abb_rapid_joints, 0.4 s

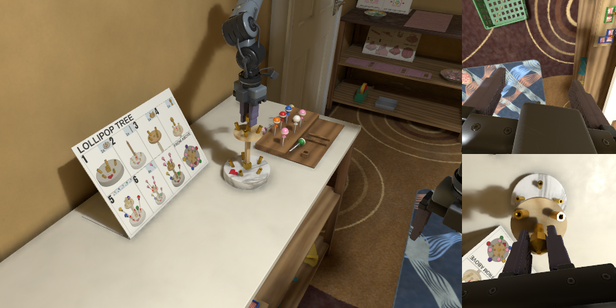R joints 31 60 -63 96 -64 -28 111, 361 -367 222, 0 0 -100, -2 100 0, 25. L joints 18 2 2 84 7 -102 -9, 534 285 308, 0 0 -100, 0 -100 0, 94. Torso joints 740. Base. Camera 1113 354 814, -56 -60 -57, -73 68 1
T_ROB_R: MoveAbsJ [30.6,60.0,-62.8,95.8,-64.1,-28.1,111.0], vmax, fine, tool0;
T_ROB_R: g_MoveTo 24.9;
T_ROB_L: MoveAbsJ [18.3,2.2,2.1,83.9,6.7,-102.3,-9.2], vmax, fine, tool0;
T_ROB_L: g_MoveTo 94.0;
Set_torso [739.8];
Set_base [0.0,0.0,0.0];

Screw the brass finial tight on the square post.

T_ROB_R: MoveAbsJ [26.6,59.1,-57.1,95.6,-65.9,-29.7,154.7], vmax, fine, tool0;
T_ROB_R: g_MoveTo 0.0;
T_ROB_L: MoveAbsJ [18.3,2.2,2.0,83.9,6.7,-102.4,-9.2], vmax, fine, tool0;
